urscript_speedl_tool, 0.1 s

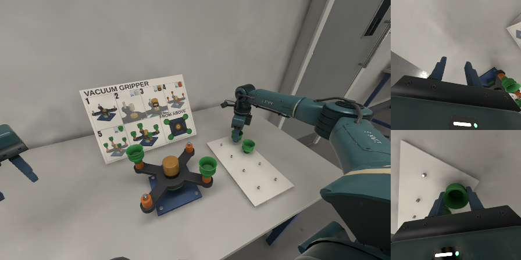R 194 450 555, 0 100 -1, 44 1 90, 48. L -383 289 189, 0 100 0, 58 0 81, 44. Base. Camera 492, 0 60 80, 100 0 0

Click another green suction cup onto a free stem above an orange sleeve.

speedl(in_tool([0.024, -0.048, -0.118, 0.00, 0.00, 0.00]), a=5) # right
rq_move(169) # right
speedl(in_tool([0.000, 0.000, 0.000, 0.00, 0.00, 0.00]), a=5) # left
rq_move(152) # left
set_base([0.000, 0.000, 0.00])
